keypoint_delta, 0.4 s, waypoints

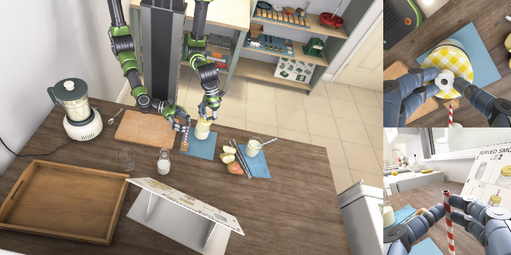R 80 825 662, 67 0 -75, -75 0 -67, 3, tips 0 -10 145, 12 10 147, -12 10 146. L 177 846 755, -5 100 5, 65 7 -76, 15, tips 0 15 144, 12 -19 146, -12 -15 147. Base. Camera 1010, 10 78 62, 99 -12 0

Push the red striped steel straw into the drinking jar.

R500500500497500497504500503t500510496i500490495m500492496 L500502500511501487489498514t500511501i500493500m500492500 B500500500
